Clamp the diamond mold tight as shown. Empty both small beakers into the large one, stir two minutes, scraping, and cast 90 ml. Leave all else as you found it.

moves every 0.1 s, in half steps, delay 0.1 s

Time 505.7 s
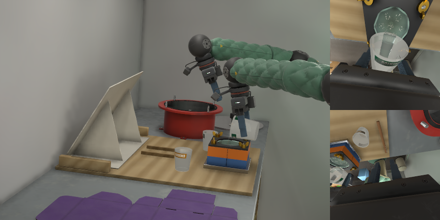C511 R560587768541591495513500599028e649553829 L577603701523597491533501594067e621540592

L504500499506500520500e504492490
L506500497512500531500
L504498496515498539500e515476464
L503496497517500548500
L500488500519500552500e525462463
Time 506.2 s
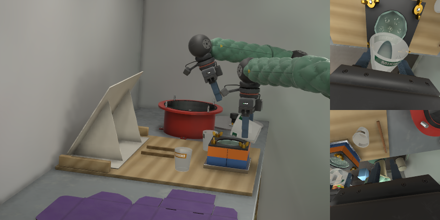C511 R560587768541591495513500599028e649553829 L578604701500600499532501595067e624535585

L500466503519500555500e532452464
L500446511519500555500e534448477
L499452538519500555500e527454507
L502472569520500554500e515462545
L505494598519500552500e504474579
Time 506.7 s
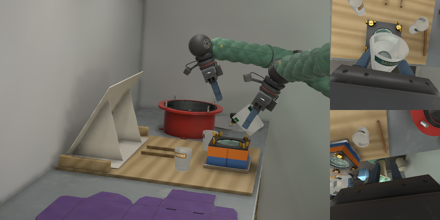C511 R560587768541591495513500599028e649553829 L577595706454588515532501595067e634521577

L508502609519502552500e495484599
L510510610517502551500
L511508609519500549500
L512516607517500548500
L511520597516500544500
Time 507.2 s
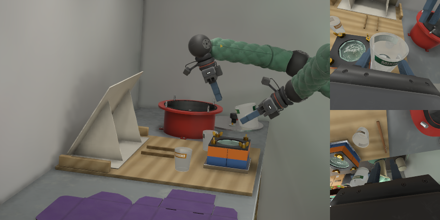C511 R560587768541591495513500599028e649553829 L579597734422556527533500595067e634516600

L509536579513500538500
L506550554510500527500
L505566530506500517500
L503572511e476556547
L504570501e479550533
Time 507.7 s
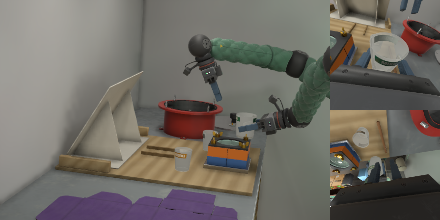C511 R560587768541591495513500599028e649553828 L580610750411532531533500594067e629527622

L504562499
L503544497e479550513
L501526499e477548503
L501510499e483536500
hold
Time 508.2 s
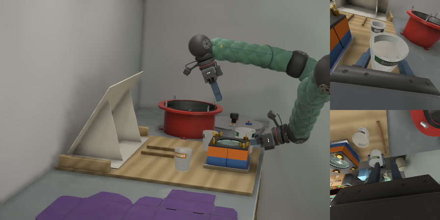C511 R560587768541591495513500599028e649553828 L580623750411532531533500595067e625536626

hold
L504496499
hold
hold
hold
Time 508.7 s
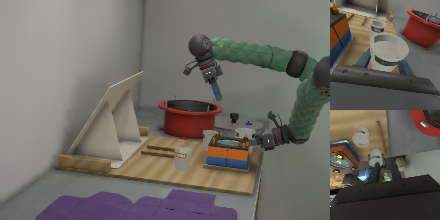C511 R560587768541591495513500599028e649553828 L580623750411532531533500595067e624538626

hold
L501496499500500500527
hold
hold
hold
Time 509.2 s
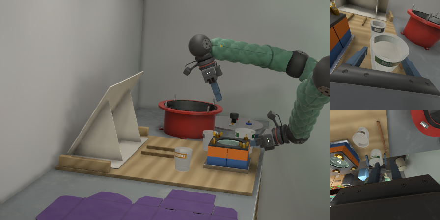C511 R560587768541591495513500599028e649553828 L580623750411533531533500595094e624538626

L503494497
L503480497
L501462499
L504438499
L507420496
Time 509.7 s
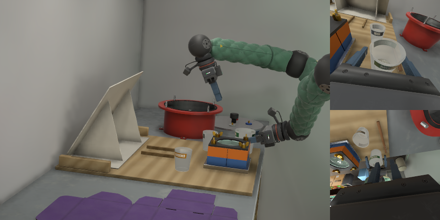C511 R560587768541591495513500599028e649553828 L580619750411533531533500595094e625536625

L517408494
L527410490
L539414485e524454481
L551424483e525456483
L547440484e520468488
